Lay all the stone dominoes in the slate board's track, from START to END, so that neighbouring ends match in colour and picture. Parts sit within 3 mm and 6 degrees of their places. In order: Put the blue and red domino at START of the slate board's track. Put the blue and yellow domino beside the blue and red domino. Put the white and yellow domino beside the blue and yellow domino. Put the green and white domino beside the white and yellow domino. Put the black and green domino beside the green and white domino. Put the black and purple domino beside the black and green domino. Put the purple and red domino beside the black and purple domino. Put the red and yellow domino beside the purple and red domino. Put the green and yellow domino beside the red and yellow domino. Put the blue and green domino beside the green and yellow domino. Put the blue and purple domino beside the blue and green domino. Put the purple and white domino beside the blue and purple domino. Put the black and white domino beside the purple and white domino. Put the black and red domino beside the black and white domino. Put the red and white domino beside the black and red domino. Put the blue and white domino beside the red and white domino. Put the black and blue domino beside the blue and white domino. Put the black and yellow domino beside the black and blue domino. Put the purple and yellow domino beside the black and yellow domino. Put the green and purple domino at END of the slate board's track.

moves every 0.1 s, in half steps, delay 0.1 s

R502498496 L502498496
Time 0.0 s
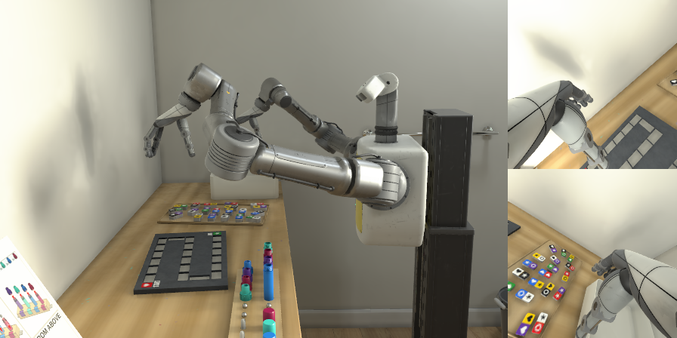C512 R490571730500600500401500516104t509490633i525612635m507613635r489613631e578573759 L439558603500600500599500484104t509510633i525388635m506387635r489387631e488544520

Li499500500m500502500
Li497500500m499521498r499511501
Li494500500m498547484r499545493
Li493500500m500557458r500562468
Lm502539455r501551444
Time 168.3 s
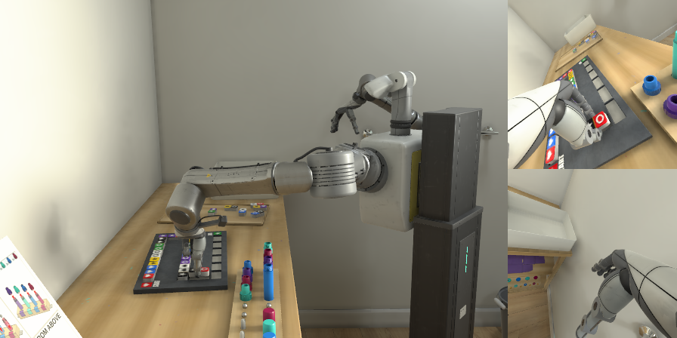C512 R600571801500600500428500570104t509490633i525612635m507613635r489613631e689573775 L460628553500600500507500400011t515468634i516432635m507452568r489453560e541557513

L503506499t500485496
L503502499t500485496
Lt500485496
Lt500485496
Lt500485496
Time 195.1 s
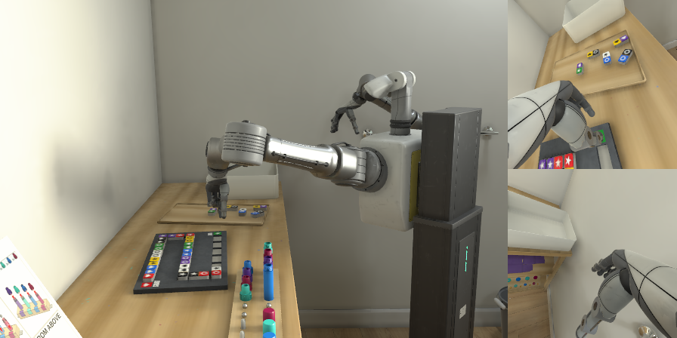C512 R600571802500600500428500570104t509490633i525612635m507613635r489613631e689573775 L471618649509597479536477410019t514474634i516424635m507453580r489457571e493545549

L532498627515420511500
L537500625516420514500
L542502625514420517500
L543506617510426518500e451524687
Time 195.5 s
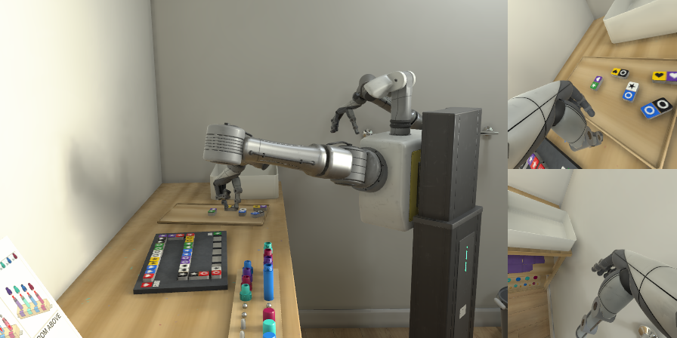C512 R600571802500600500428500570104t509490633i525612635m507613635r489613631e689573775 L477618675510599493581488443019t514474634i516424635m507453580r489457571e480548572

L542512605508434517500
L535518582505448513500
L526522558502464510500
L516520532502478505500
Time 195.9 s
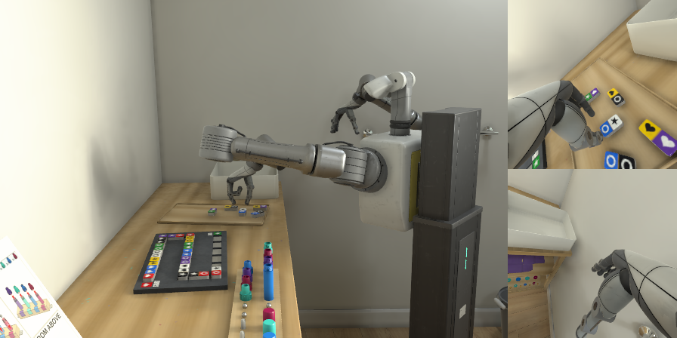C512 R600571802500600500428500570104t509490633i525612635m507613635r489613631e689573775 L485621695502600500598498482019t514474634i516424635m507453580r489457571e473553607

L508512512
hold
hold
hold
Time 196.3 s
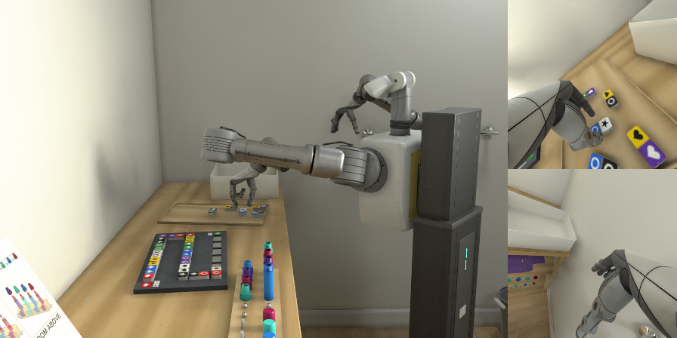C512 R600571802500600500428500570104t509490633i525612635m507613635r489613631e689573775 L486624698500600501599500489019t514474634i516424635m507453580r489457571e473556616

L501498498
hold
L500498496
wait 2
L499498497
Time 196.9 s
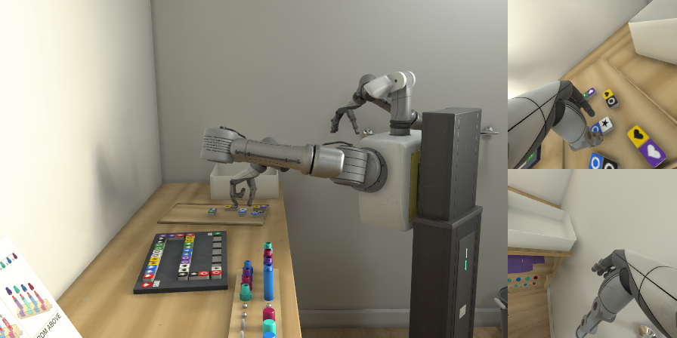C512 R600571802500600500428500570104t509490633i525612635m507613635r489613631e689573775 L486623698500600501599500488019t514474634i516424635m507453580r489457571e473556616

hold
L499500497
L501510498500498500500
L501522498
L499526497
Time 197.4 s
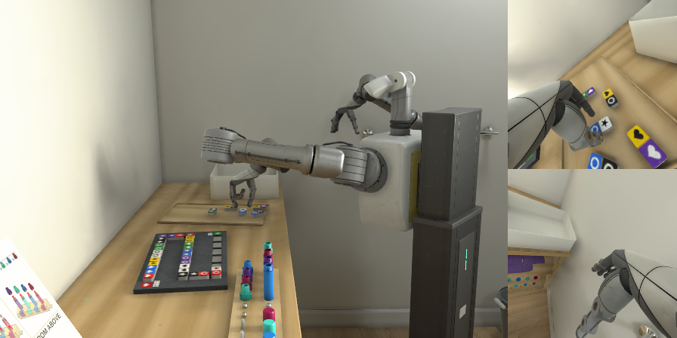C512 R600571802500600500428500570104t509490633i525612635m507613635r489613631e689573775 L486624698500600501599500489019t514474634i516424635m507453580r489457571e473556616

L499524497
L502520496
L501514498500500500500
hold
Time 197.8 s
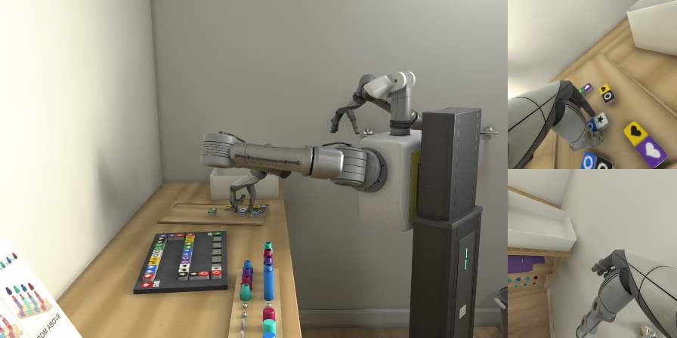C512 R600571802500600500428500570104t509490633i525612635m507613635r489613631e689573775 L486630698500600500599500489019t514474634i516424635m507453580r489457571e472560617

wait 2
Lt501497500i500503500
Lt501495500i500504500
Li500504500
Lt501496500i500504500
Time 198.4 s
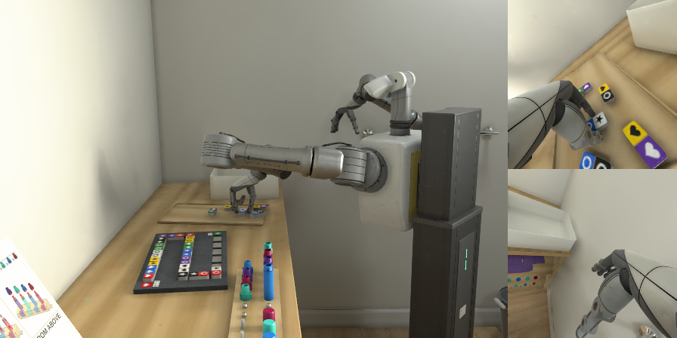C512 R600571802500600500428500570104t509490633i525612635m507613635r489613631e689573775 L486630698500600500599500489016t515471634i516426635m507453580r489457571e472560617

Lt501496500i500504500
Lt500499500i500504500
Lt500496499i500505499
Lt501490497i502510497m500500497r500500497
Lt501484495i502514495
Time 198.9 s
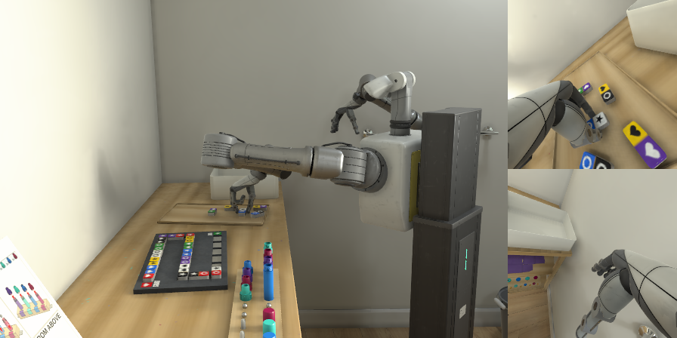C512 R600571802500600500428500570104t509490633i525612635m507613635r489613631e689573775 L486630698500600500599500489011t515469634i516430636m507453580r489457571e472560617

L501500498t501485496m500500496r500500497
L501496498t501485496i502515496m500500497r500500497e502492505
L501488498t501485496m500500497r500500497
L499478497t501485496m500500497r500500497
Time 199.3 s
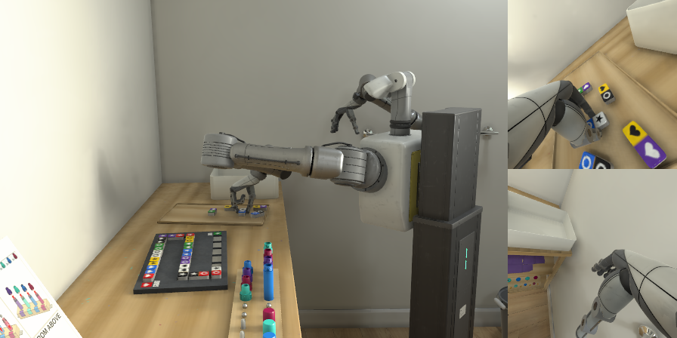C512 R600571802500600500428500570104t509490633i525612635m507613635r489613631e690573775 L486630698500600500599500489010t516468634i517431635m507453576r489457567e473560617

L500468496t501485495m500500497r500499497
L491458485500508500500t501485495m500500497r500499497
L477454469500522500500t501485495m500500497r500499497
L455462444500538500500t501485496m500500497r500499498
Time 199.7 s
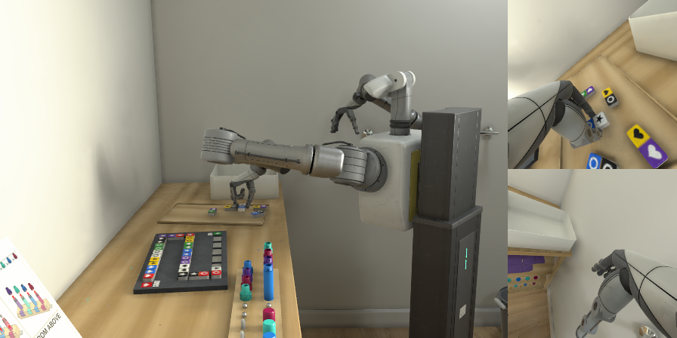C512 R600571802500600500428500570104t509490633i525612635m507613635r489613631e690573775 L485625698500600500599500487010t516467634i517431635m507453572r489456563e473556615

L440478420500554500500t501485496m500499497r500499499
L431492402500566500500t501485496r500498499e525488316
L429498390501576498500t501485496e549482307
L434498384501580498500t501485496e568476318
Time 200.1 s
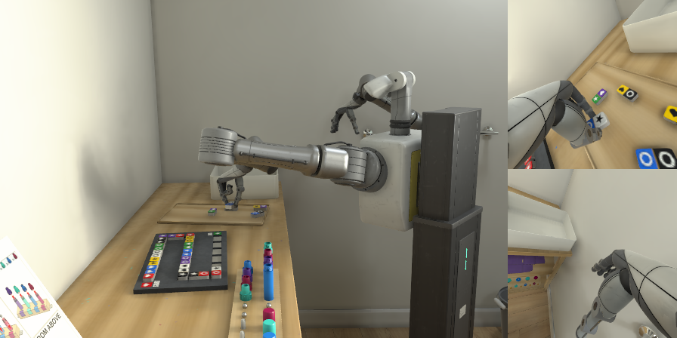C512 R600571802500600500428500570104t509490633i525612635m507613635r489613631e690573775 L474620683500600499589500454010t516467634i517431635m507452568r489454561e475552585

L442498381501580498500t501485496e577472346
L451498387502576501500t501485496
L460498400503568499500t501485496
L467498408501562498500t501485495
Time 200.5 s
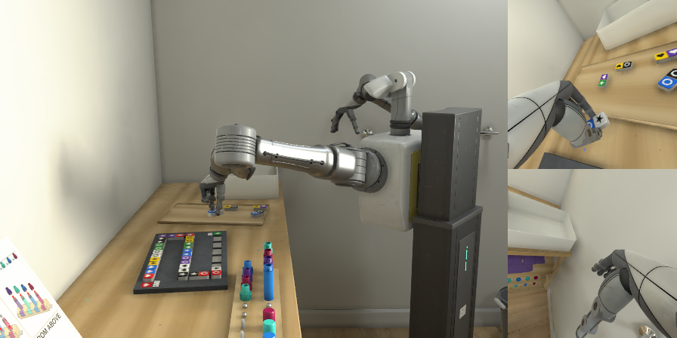C512 R600571801500600500428500570104t509490633i525612635m507613635r489613631e689573775 L462620660500600499550499413010t516467634i517431635m507452568r489453560e490547553

L475498411500560500500t501485495i502515495
L482498410500560500500t501485496
L489498405498564499500t501485496
L494498394499570497500t501485496
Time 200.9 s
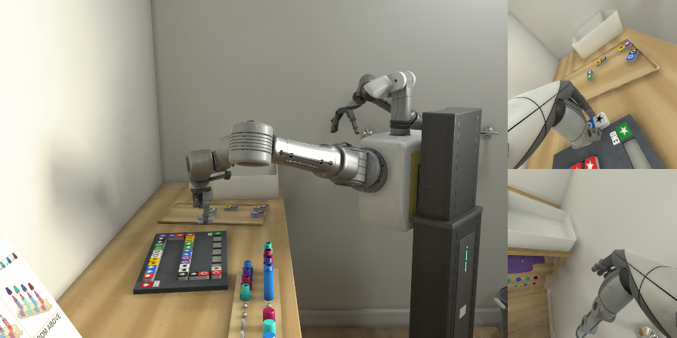C512 R600571802500600500428500570104t509490633i525612635m507613635r489613631e689573775 L456620641499600500509500400010t516467634i517431635m507452568r489453560e498544543

L500498385499578497500t501484496
L507498380499582497500t501484496
L515496377497582497500t501484496
L522498376497582497500t501484495
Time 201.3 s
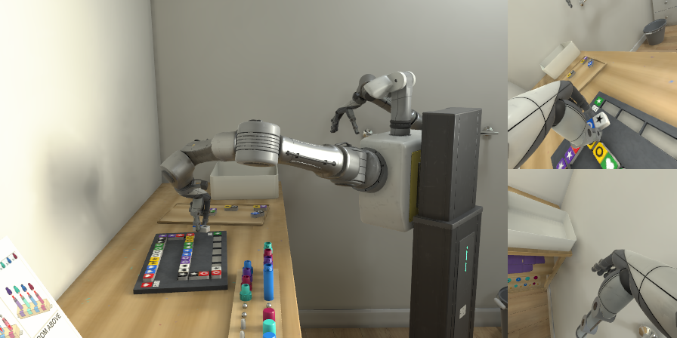C512 R599571801500600500428500570104t509490633i525612635m507613635r489613631e689573775 L455620618498600501457500410010t516468634i517431635m507452568r489453560e502544539

L532500374496582498500t501484495
L541502373496582498500t501484495
L544504375495578497500t501485495
L547510389495570497500t501485495
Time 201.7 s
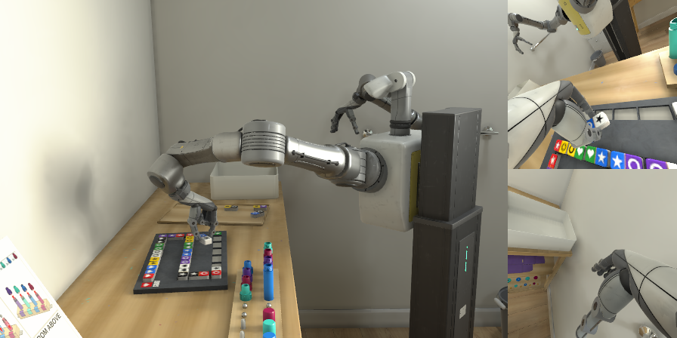C512 R599571801500600500428500570104t509490633i525612635m507613635r489613631e689573775 L461620593498600502415500447010t516467634i517431635m507452568r489453560e506543536

L542518409495558497500t501485496
L534524432495544497500t501485496e516504485
L525522456496528498500t501485496
L513512477496514498500t501485496
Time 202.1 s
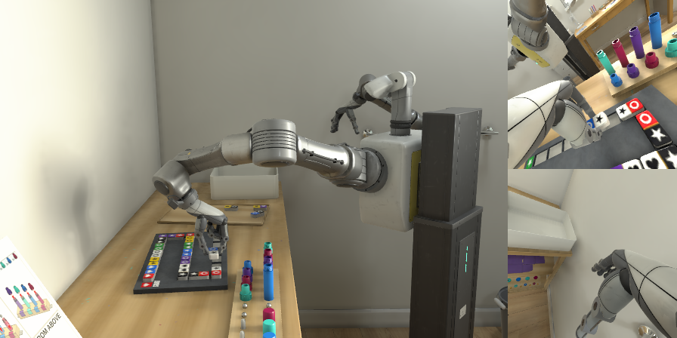C512 R600571801500600500428500570104t509490633i525612635m507613635r489613631e689573775 L469623574499600501401500486010t516468634i517431635m507452568r489453560e511543532

L506504492t501485496
Lt501484496
Lt501484496
Lt501484495
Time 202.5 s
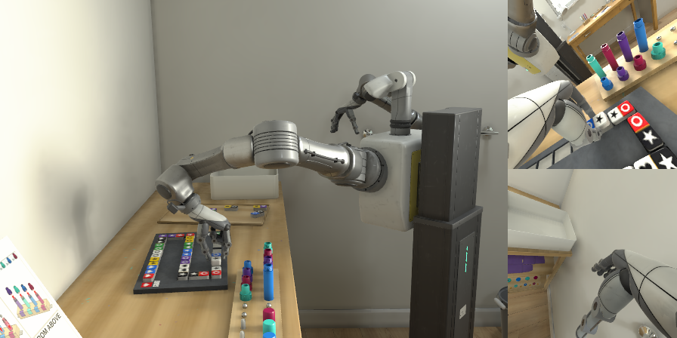C512 R599571802500600500428500570104t509490633i525612635m507613635r489613631e689573775 L471625571500600500400500493010t516468634i517431635m507452568r489453560e512543531

Lt501485495
Lt501485495
Lt501485496
L503498499t501485496
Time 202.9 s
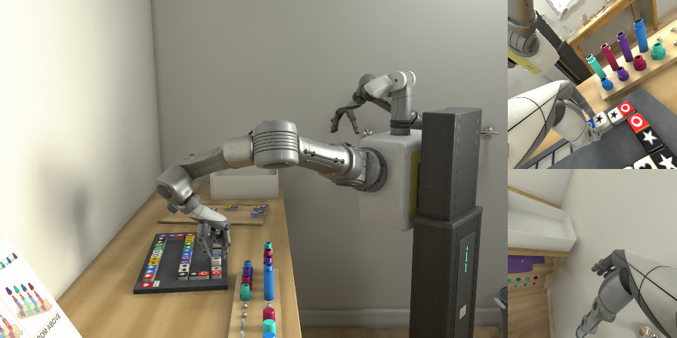C512 R599571801500600500428500570104t509490633i525612635m507613635r489613631e689573775 L471625571500600500400500492010t516468634i517431635m507452568r489453560e512543531

Lt501485496
Lt501484496
Lt501484496
L502502501t501484495
L501510503t501485495
L501512503t501485495
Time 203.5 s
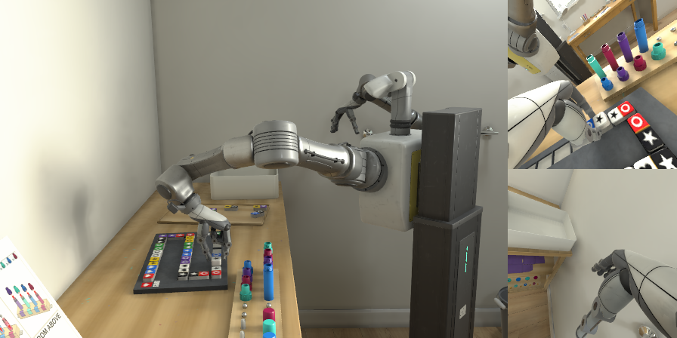C512 R600571801500600500428500570104t509490633i525612635m507613635r489613631e689573775 L471625571500600500400500492010t516468634i517431635m507452568r489453560e512543531

L502512501502500501500t501485496
L503510499t501485496
L503508499t501485496
Lt501484496
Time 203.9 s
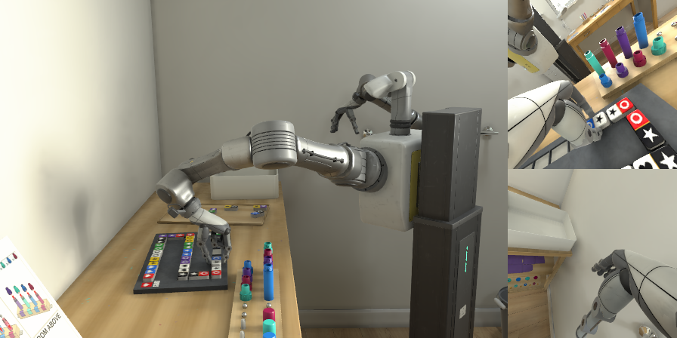C512 R599571801500600500428500570104t509490633i525612635m507613635r489613631e689573775 L471628571500600500400500493010t516468634i517431635m507452568r489453560e511543532

Lt501484496
Lt501484495
Lt501485495
Lt501486496i502513496
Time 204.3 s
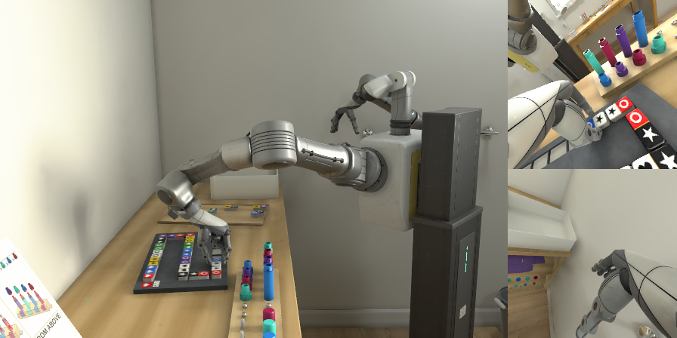C512 R600571801500600500428500570104t509490633i525612635m507613635r489613631e689573775 L471629572500600500400500493010t516468634i517431635m507452568r489453560e511543532

Lt500494499i501506499
Lt500500501i500499500
Lt500501500
hold
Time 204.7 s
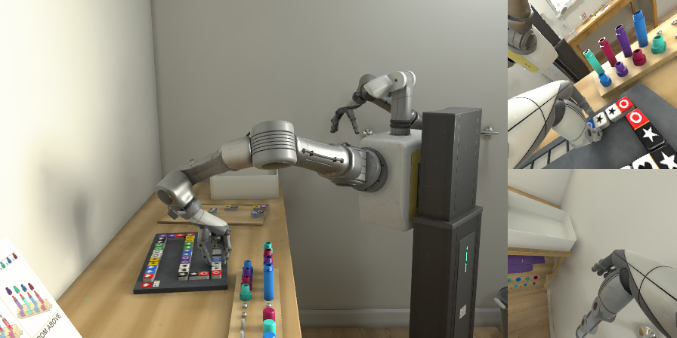C512 R600571801500600500428500570104t509490633i525612635m507613635r489613631e689573775 L471629572500600500400500493012t515469635i517430636m507452568r489453560e511543532

Lt500501500i500500499
Lt500501500i500498500
Lt499505499i500495500m500500502r500501502
Lt499505499m500501506r500502505
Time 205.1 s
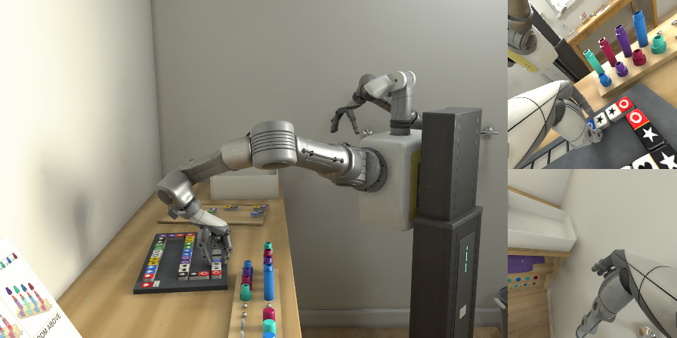C512 R600571801500600500428500570104t509490633i525612635m507613635r489613631e689573775 L471629572500600500400500493014t515470635i517428635m507452568r489453560e511543532

Li500498500m500500506r500503507
Lt500501500m500500507r500502507
Lm499500506r500501505
Lm500501504r500500503
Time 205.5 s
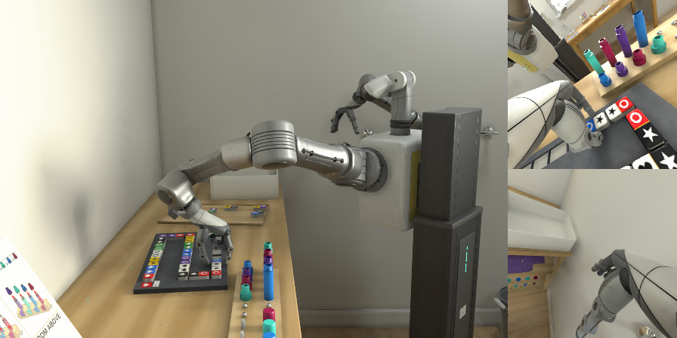C512 R600571801500600500428500570104t509490633i525612635m507613635r489613631e689573775 L471629572500600500400500493020t514475634i517424635m507452575r489457568e511543532

L503494499m500500502r500500502
L503490499m500500502
L503482499
L502474501
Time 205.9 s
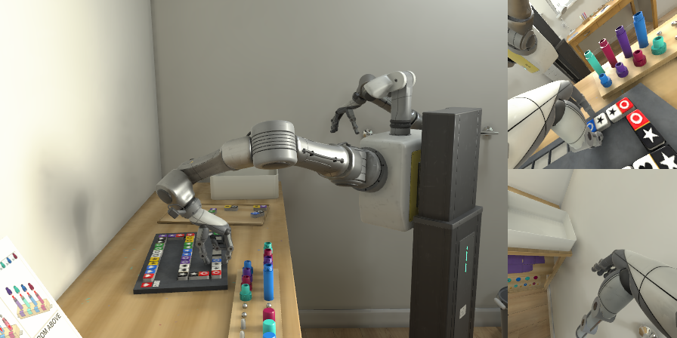C512 R599571801500600500428500570104t509490633i525612635m507613635r489613631e689573775 L471628571500600500400500493020t514475634i517424635m507453579r489457571e511543532

L506468516500504500500
L511468538500508500500
L518474566500514500500
L523486590500518500500
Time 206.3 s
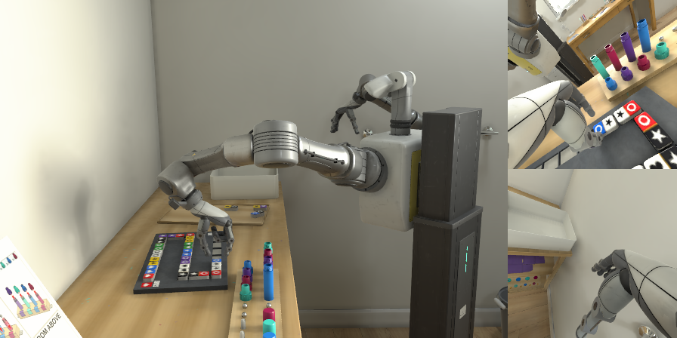C512 R600571801500600500428500570104t509490633i525612635m507613635r489613631e689573775 L472622575500600500400500495020t514475634i517424635m507453580r489457571e512543531

L528494607500522500500
L530498617500524500500
L533498621500526500500
L532498622501526498500
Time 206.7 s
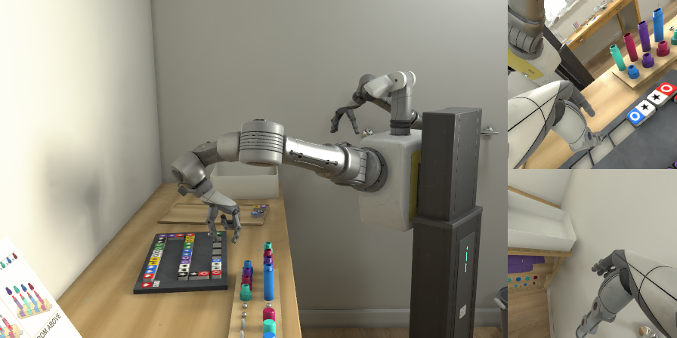C512 R599571802500600500428500570104t509490633i525612635m507613635r489613631e689573775 L477621596500600500401500510020t514475634i517424635m507453580r489457571e502543539

L532498622503526499500
L533500625503526499500e433504597
L534500623502526501500e438502606
L531498624502526501500e443498619
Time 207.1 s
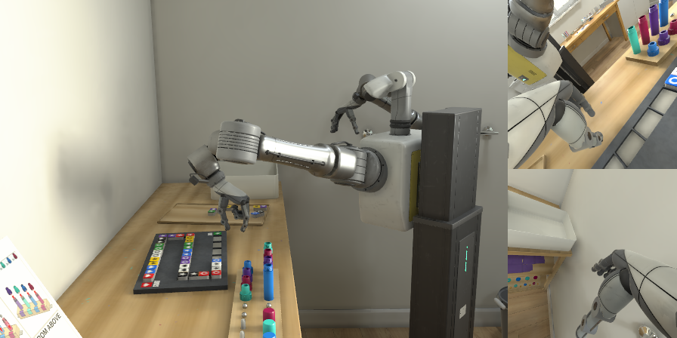C512 R599571802500600500428500570104t509490633i525612635m507613635r489613631e689573775 L483621622500600500404500529020t514475634i517424635m507453580r489457571e488544557

L532498622503524499500
L531498624503524499500
L532498622503526499500
L532498622502526501500
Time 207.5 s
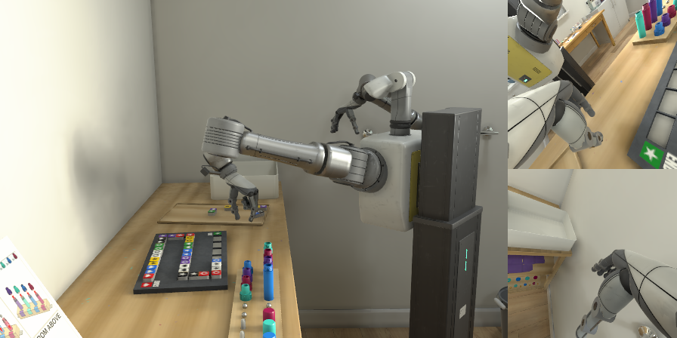C512 R600571802500600500428500570104t509490633i525612635m507613635r489613631e689573775 L489621648500600500411500546020t514475634i517424635m507453580r489457571e478545582

L532500622502526501500e487508639
L531502620502526501500e498508642
L528504612502524501500e506512630
L526508598502520501500e511518611
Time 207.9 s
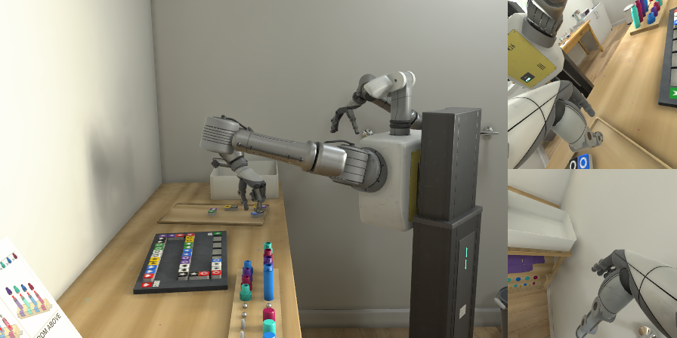C512 R600571802500600500428500570104t509490633i525612635m507613635r489613631e689573775 L496621673500600499421500562020t514475634i517424635m507453580r489457571e474547610

L518510572503516499500e512518585
L511514549503510499500
L506510525502506501500
L503504508
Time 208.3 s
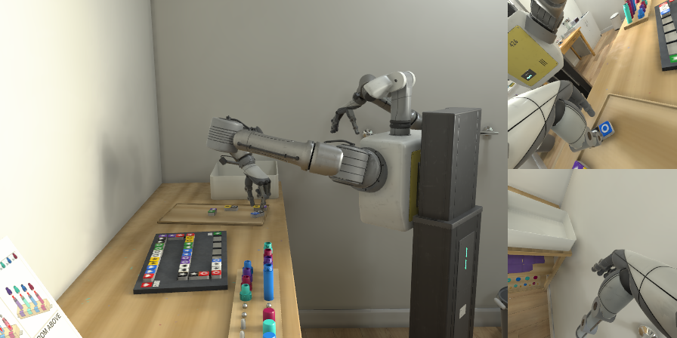C512 R600571802500600500428500570104t509490633i525612635m507613635r489613631e690573775 L500623689500600500429500570020t514475634i517424635m507453580r489457571e477550629

hold
hold
hold
hold
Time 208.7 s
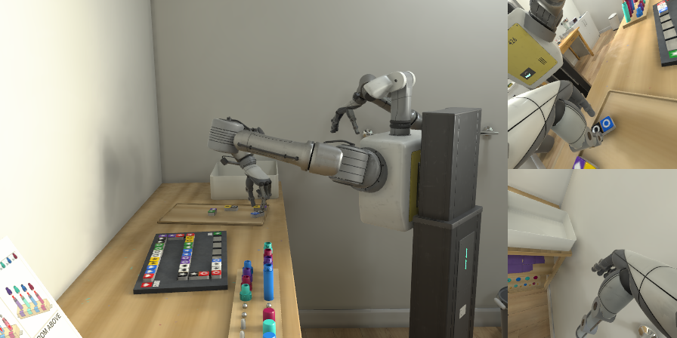C512 R600571802500600500428500570104t509490633i525612635m507613635r489613631e690573775 L500624691500600500430500571020t514475634i517424635m507453580r489457571e477550630

L497500497
hold
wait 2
L500510496
L500520496501498498500
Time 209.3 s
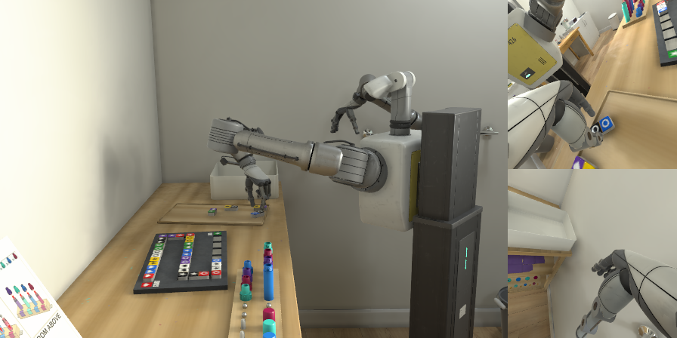C512 R600571802500600500428500570104t509490633i525612635m507613635r489613631e690573775 L500624691500600500430500571020t514475634i517424635m507453580r489457571e477550630

L500526496
L499524497
L502520496
L501514498
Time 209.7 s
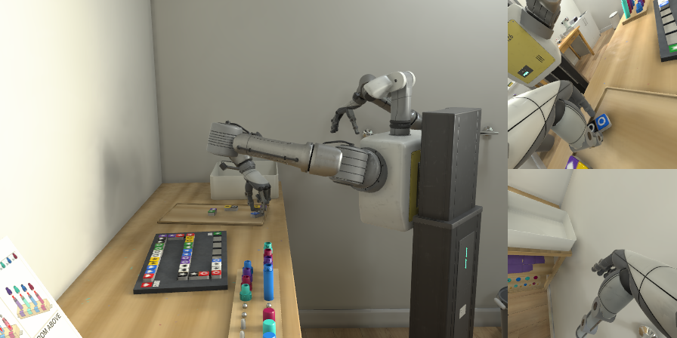C512 R600571802500600500428500570104t509490633i525612635m507613635r489613631e690573775 L500629691500600500429500571020t514475634i517424635m507453580r489457571e476554630

hold
hold
hold
Lt500497500i499502500
Lt501496500i500504500
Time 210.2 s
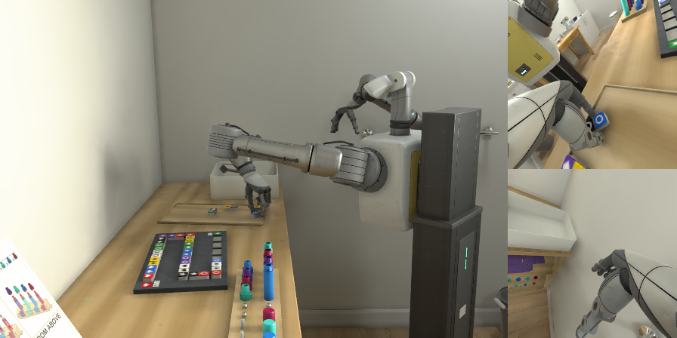C512 R600571802500600500428500570104t509490633i525612635m507613635r489613631e690573775 L500631691500600500429500571020t514475634i517424635m507453580r489457571e476555630

Li500504500
Lt500497500i500504500
Lt501497500i500504500
Li500504500
Lt500501500i500501500
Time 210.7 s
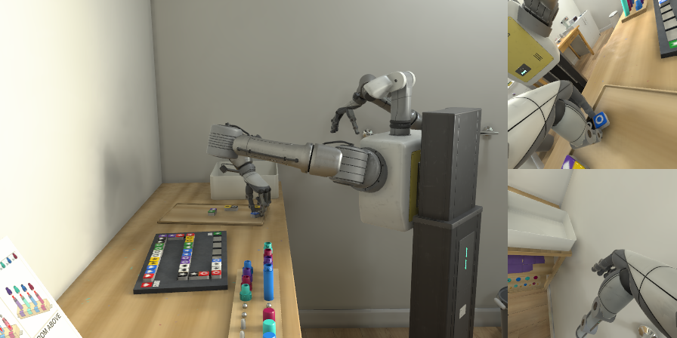C512 R600571802500600500428500570104t509490633i525612635m507613635r489613631e690573775 L500630691500600500429500571012t515470634i517430636m507453580r489457571e476555630

Lt500495499i500506498m500500499r500500499
Lt501488497i502511496m500500496r500500497
Lt501484496i502514496
L502496496t501485496m500500497r500500497
L502492496t501485496m500500497r500500497
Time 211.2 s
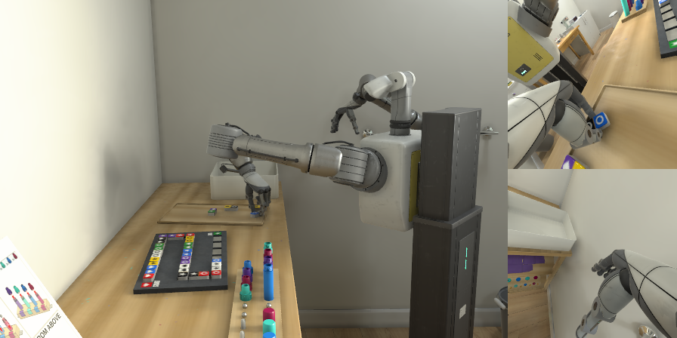C512 R600571802500600500428500570104t509490633i525612635m507613635r489613631e690573775 L500631691500600500429500571010t515469634i517432635m507453577r489457569e476555630

L499484497t501486496i502514496m500500497r500500497
L499476497t501486496m500500497r500500497
L498466486500498500500t501486496m500500497r500499497e502476490
L492452465500492500500t501486496m500500497r500499497
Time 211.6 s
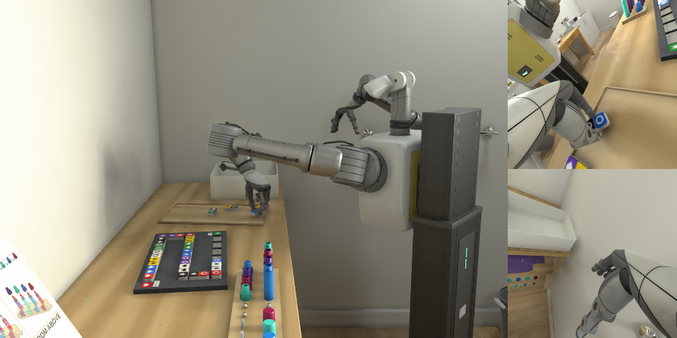C512 R600571802500600500428500570104t509490633i525612635m507613635r489613631e690573775 L500628691500600500429500571010t515468634i517432635m507453573r489457565e476553630

L483452437500484500500t501486496m500500497r500499497
L475470411500480500500t501486496m500500497r500499498
L470488394500476500500t501486496m500499498r500499499e490488388
L466496383498472499500t501486496m500499498r500498499e498488376
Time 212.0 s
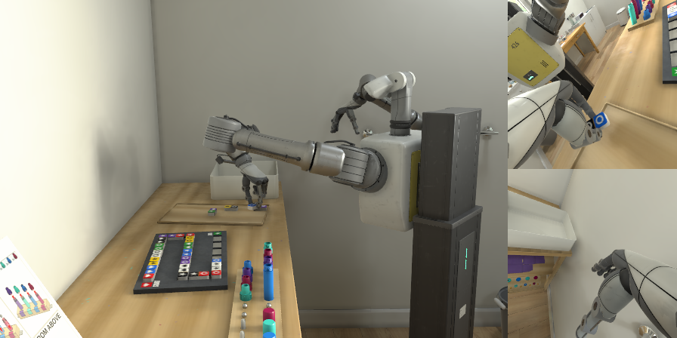C512 R600571802500600500428500570104t509490633i525612635m507613635r489613631e689573775 L497620680500600501423499564010t515468634i517432635m507453569r489455561e475547616

L466498377498470499500t501486496e507490371
L465500374498470499500t501486496e516492369
L465500376498472499500t501486496e525494373
L466500377498472499500t501486496e534496379
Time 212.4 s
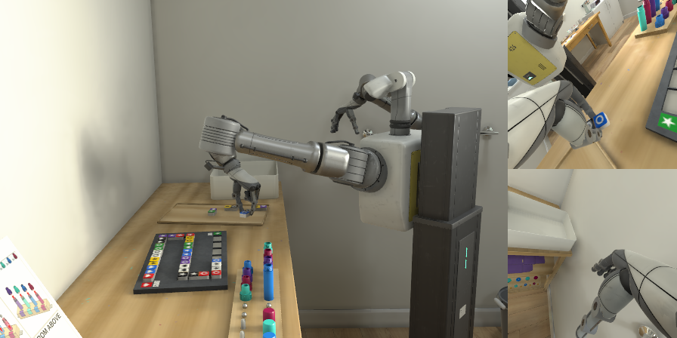C512 R600571802500600500428500570104t509490633i525612635m507613635r489613631e690573775 L489620655500600501412500547011t515468634i517432635m507452568r489453560e476545588

L466500377498472499500t501486496e541498382
L465498376500470500500t501486496e548498390
L466498377500472500500t501486496
L466498377497472501500t501486496
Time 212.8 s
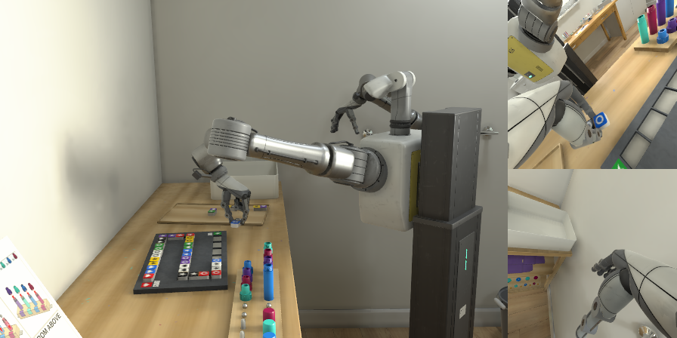C512 R600571802500600500428500570104t509490633i525612635m507613635r489613631e690573775 L482620630500600501404500527011t515468634i517432635m507452567r489453560e485544562

L466500379497472501500t501486496
L466502379498470499500t501486496
L467506386498472499500t501486496
L472512399497476501500t501486496
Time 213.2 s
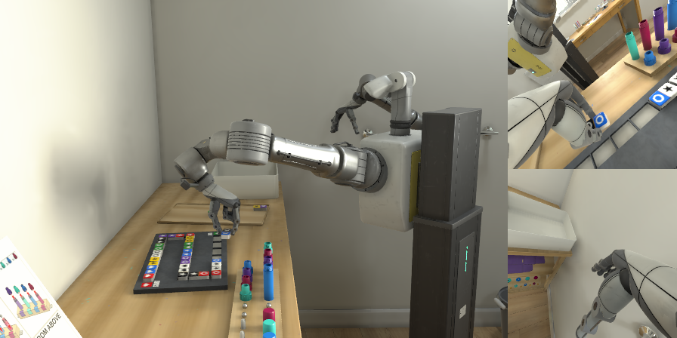C512 R600571802500600500428500570104t509490633i525612635m507613635r489613631e689573775 L475620604500600501400500507011t515468634i517432635m507452567r489453560e498544544

L478520419497482501500t501486496
L484526444499488502500t501486496
L491520467499494502500t501486496
L498510486t501486496
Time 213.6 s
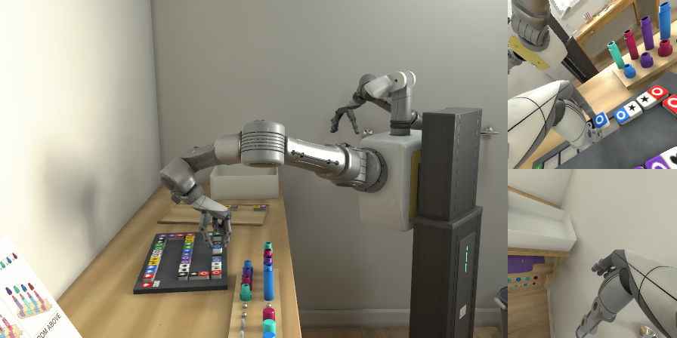C512 R600571801500600500428500570104t509490633i525612635m507613635r489613631e689573775 L470624587500600501400500492011t515468634i517432635m507452567r489453560e505543537

Lt501486496
Lt501486496
Lt501486496
Lt501486496
Lt501486496
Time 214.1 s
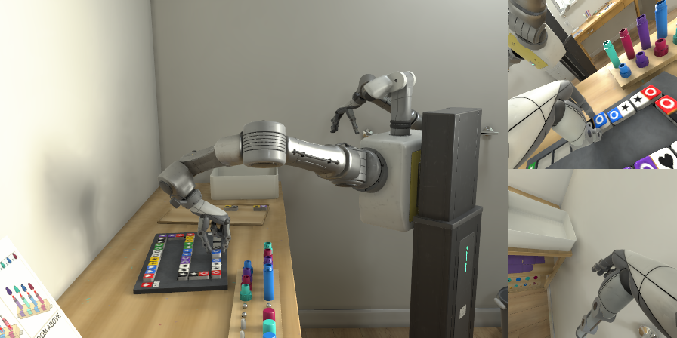C512 R599571801500600500428500570104t509490633i525612635m507613635r489613631e689573775 L470626585500600500400500492011t515468634i517432635m507452567r489453560e505544536

L504498502t501486496
Lt501486496
L502496501t501486496
Lt500486496
Lt500486496
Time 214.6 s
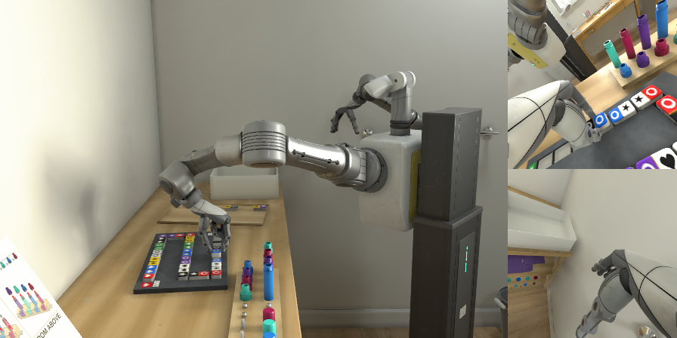C512 R600571801500600500428500570104t509490633i525612635m507613635r489613631e689573775 L470625585500600500400500492011t515468634i517432635m507452567r489453560e505544536

L502500501500498500500t500486496
L502506501t500486496
L502512501500498500500t500486496
L502514501t500486496
L503512499t500486496
